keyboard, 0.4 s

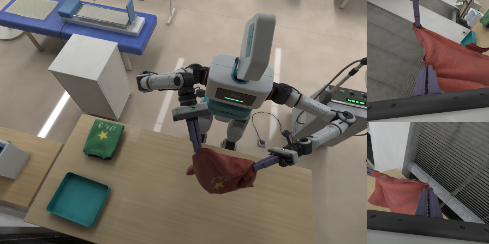R 72 737 265, 21 45 -87, -91 -24 -35, 3. L 319 858 229, -92 -4 -38, -23 85 48, 3. Base. Camera 2100, 2 89 46, 100 -2 0

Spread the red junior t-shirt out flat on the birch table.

R> a4 f1 w19 q14 j5 z2 L> d11 r32 w6 i5 e3 l7 x3
